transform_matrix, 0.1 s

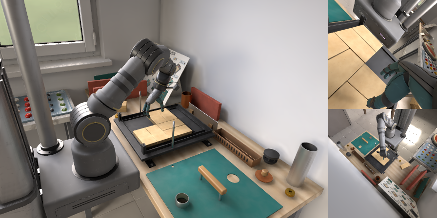R 394 210 82, 21 -2 -98, -98 3 -21, 61, tips 12 3 104, 18 76 105, 4 76 105. Base. Camera -42 -589 601, 45 75 -48, 87 -50 4
matrix: -0.035 -0.976 0.213 0.394 -0.999 0.032 -0.015 0.210 0.008 -0.214 -0.977 0.082; gripper: 0.061; thumb: 0.012 0.003 0.104; index: 0.018 0.076 0.105; middle: 0.004 0.076 0.105
base: 0.000 0.000 0.000

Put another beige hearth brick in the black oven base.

matrix: -0.322 -0.931 0.174 0.370 -0.947 0.316 -0.062 0.234 0.003 -0.184 -0.983 0.114; gripper: 0.070; thumb: 0.012 -0.002 0.104; index: 0.018 0.081 0.105; middle: 0.004 0.081 0.105
